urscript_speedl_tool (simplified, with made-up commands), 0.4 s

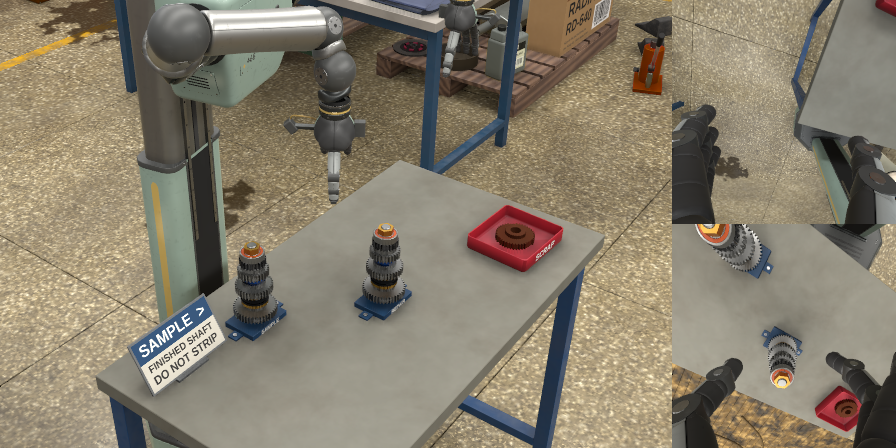R -2 940 1547, 0 100 1, 3 -1 100, 84, tips 0 -52 145, 23 103 129, 0 50 147, -23 102 130. L 300 943 2132, 0 100 0, -43 0 -91, 126, tips 0 76 145, 23 -74 147, 0 -74 147, -23 -74 147. Base. Camera 2048, 0 56 83, 100 0 0

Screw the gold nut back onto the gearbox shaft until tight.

halt
